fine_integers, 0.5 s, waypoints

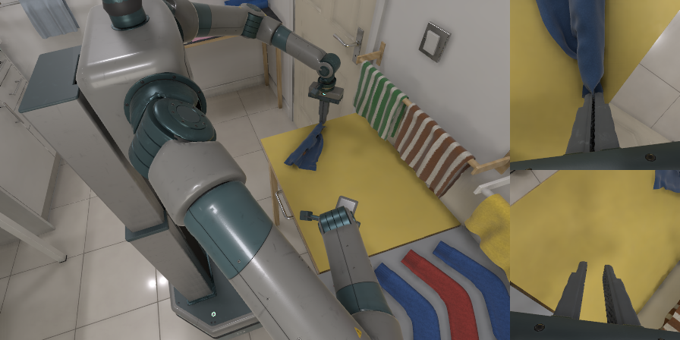R 448 -236 858, 41 40 -82, 58 58 57, 24. L 624 256 801, 1 0 -100, -66 75 -1, 2. Base. Camera 132 -585 1641, 12 63 -77, 95 -30 -9
44838,-23565,85838,10733,25786,8130,2404,62359,25617,80100,-11051,29271,-64,204,0,0,0

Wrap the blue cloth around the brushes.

44808,-23598,85854,10732,25785,8133,2404,63275,20771,84166,-8549,28652,-665,0,1,2,2
